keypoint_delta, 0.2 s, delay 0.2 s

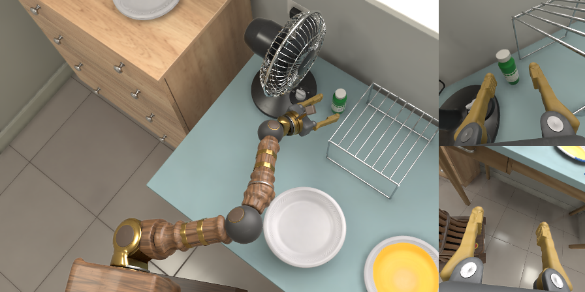R -109 1587 -114, 36 58 73, 89 1 -45, 100. L 126 1504 670, 78 40 49, 54 -1 -84, 64. Camera 1611, -12 93 35, 99 12 0

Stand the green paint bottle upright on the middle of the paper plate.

R500500500 L554528537488518516477516508
